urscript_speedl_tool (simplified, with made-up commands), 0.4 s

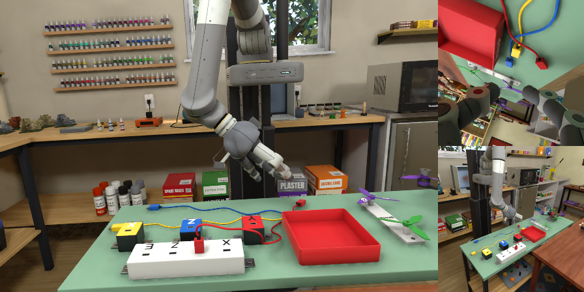R 147 238 657, 72 68 -11, -14 31 94, 29, tips 0 -27 176, 30 125 157, 0 25 178, -30 124 157. Base. Camera 354, -1 23 97, 100 6 0

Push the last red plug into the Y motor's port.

speedl(in_tool([-0.035, 0.057, 0.105, -1.10, 0.02, -0.61]), a=5)
rq_move(207)
set_thumb([0.000, 0.000, 0.000])
set_index([0.000, 0.000, 0.000])
set_middle([0.000, 0.000, 0.000])
set_ring([0.000, 0.000, 0.000])
set_base([0.000, 0.000, 0.000])
